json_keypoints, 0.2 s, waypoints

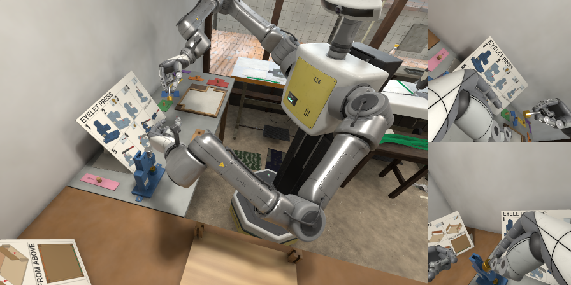R 647 -122 336, 20 76 -62, 97 -26 0, 0, tips 17 41 134, 18 59 135, 7 48 68, -11 47 60. L 672 33 308, -45 -89 -4, -84 41 35, 22, tips 14 -24 134, 16 -78 135, 7 -47 80, -11 -43 72. Base. Camera 720 559 712, -27 -67 -69, -95 31 7
{"right": {"points": [622.7, -213.8, 410.3, 637.4, -119.9, 336.4, 656.7, -125.0, 336.4], "thumb": [17.0, 41.0, 133.8], "index": [17.8, 59.2, 135.2], "middle": [7.0, 48.5, 68.0], "ring": [-10.7, 47.0, 59.9]}, "left": {"points": [726.0, 139.6, 313.0, 654.1, 41.3, 315.1, 689.5, 24.1, 300.3], "thumb": [14.2, -23.9, 134.2], "index": [16.1, -77.6, 135.1], "middle": [6.9, -46.5, 79.9], "ring": [-10.7, -43.4, 71.5]}, "base": [0.0, 0.0, 0.000]}

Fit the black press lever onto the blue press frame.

{"right": {"points": [622.7, -214.1, 410.5, 637.4, -120.1, 336.7, 656.7, -125.3, 336.7], "thumb": [17.0, 45.7, 132.8], "index": [18.5, 53.1, 133.2], "middle": [7.0, 48.5, 69.0], "ring": [-10.8, 46.0, 61.3]}, "left": {"points": [735.9, 100.1, 288.7, 664.3, 3.4, 308.0, 699.3, -16.0, 293.5], "thumb": [14.4, -23.7, 134.7], "index": [16.2, -76.6, 135.5], "middle": [6.8, -46.7, 79.6], "ring": [-10.7, -43.4, 71.6]}, "base": [-0.3, 0.1, -0.001]}
